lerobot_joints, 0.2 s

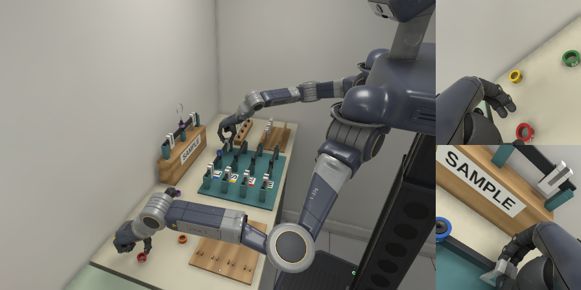R joints 26 69 -85 83 39 -66 50, 595 -60 93, 3 -1 -100, 98 18 3, 13, tips 14 33 124, 24 60 125, 6 61 124, -11 43 55, -22 42 51. L joints 74 61 -71 62 61 -54 -7, 542 547 51, 0 -1 -100, -98 -20 0, 38, tips 15 -20 124, 24 -73 126, 6 -73 125, -10 -40 66, -22 -39 60. Torso joints 590. Base. Camera 66 819 698, 47 -71 -52, -84 -53 -3
{"right_j1.pos": 26.3, "right_j2.pos": 68.6, "right_j3.pos": -84.8, "right_j4.pos": 82.8, "right_j5.pos": 38.9, "right_j6.pos": -65.9, "right_j7.pos": 50.4, "right_grip.pos": 13, "right_thumb_x.pos": 14.4, "right_thumb_y.pos": 32.9, "right_thumb_z.pos": 124.0, "right_index_x.pos": 23.9, "right_index_y.pos": 60.4, "right_index_z.pos": 124.9, "right_middle_x.pos": 6.0, "right_middle_y.pos": 60.9, "right_middle_z.pos": 124.2, "right_ring_x.pos": -10.5, "right_ring_y.pos": 43.1, "right_ring_z.pos": 55.5, "right_little_x.pos": -22.2, "right_little_y.pos": 41.5, "right_little_z.pos": 50.7, "left_j1.pos": 74.1, "left_j2.pos": 61.4, "left_j3.pos": -71.3, "left_j4.pos": 62.0, "left_j5.pos": 61.0, "left_j6.pos": -54.3, "left_j7.pos": -7.1, "left_grip.pos": 40, "left_thumb_x.pos": 15.1, "left_thumb_y.pos": -20.2, "left_thumb_z.pos": 124.1, "left_index_x.pos": 24.0, "left_index_y.pos": -73.3, "left_index_z.pos": 125.7, "left_middle_x.pos": 6.3, "left_middle_y.pos": -73.2, "left_middle_z.pos": 125.3, "left_ring_x.pos": -10.1, "left_ring_y.pos": -40.3, "left_ring_z.pos": 65.8, "left_little_x.pos": -21.6, "left_little_y.pos": -38.8, "left_little_z.pos": 59.7, "t1.pos": 590.0, "forward.pos": 0.0, "left.pos": 0.0, "turn_left.pos": 0.0}

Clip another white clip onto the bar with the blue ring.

{"right_j1.pos": 26.3, "right_j2.pos": 68.3, "right_j3.pos": -84.9, "right_j4.pos": 82.7, "right_j5.pos": 38.7, "right_j6.pos": -65.7, "right_j7.pos": 50.4, "right_grip.pos": 0, "right_thumb_x.pos": 16.2, "right_thumb_y.pos": 51.6, "right_thumb_z.pos": 117.9, "right_index_x.pos": 22.4, "right_index_y.pos": 51.2, "right_index_z.pos": 121.8, "right_middle_x.pos": 6.0, "right_middle_y.pos": 52.9, "right_middle_z.pos": 121.2, "right_ring_x.pos": -10.3, "right_ring_y.pos": 42.9, "right_ring_z.pos": 55.7, "right_little_x.pos": -21.8, "right_little_y.pos": 41.5, "right_little_z.pos": 50.6, "left_j1.pos": 73.9, "left_j2.pos": 60.4, "left_j3.pos": -71.4, "left_j4.pos": 61.1, "left_j5.pos": 60.7, "left_j6.pos": -53.2, "left_j7.pos": -8.0, "left_grip.pos": 40, "left_thumb_x.pos": 15.2, "left_thumb_y.pos": -20.3, "left_thumb_z.pos": 124.1, "left_index_x.pos": 24.0, "left_index_y.pos": -73.4, "left_index_z.pos": 125.7, "left_middle_x.pos": 6.3, "left_middle_y.pos": -72.9, "left_middle_z.pos": 125.3, "left_ring_x.pos": -10.1, "left_ring_y.pos": -40.3, "left_ring_z.pos": 65.3, "left_little_x.pos": -21.4, "left_little_y.pos": -38.8, "left_little_z.pos": 59.7, "t1.pos": 590.1, "forward.pos": -0.1, "left.pos": 0.0, "turn_left.pos": 0.0}
